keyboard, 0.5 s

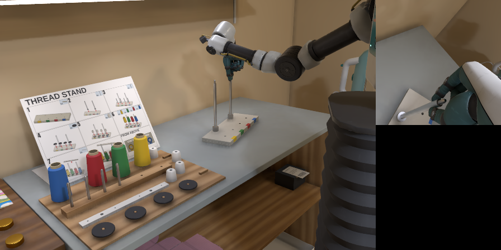R 172 310 1451, -1 100 0, 49 0 87, 0, tips 13 35 124, 17 57 126, 7 45 63, -10 42 56, -22 41 51. Base. Camera 523, -2 34 94, 100 5 0

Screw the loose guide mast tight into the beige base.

> d1 w1 q11 z10 thumb -5 -18 3 index -2 19 3 middle 0 -1 5 ring 0 -1 3 little 1 -2 3
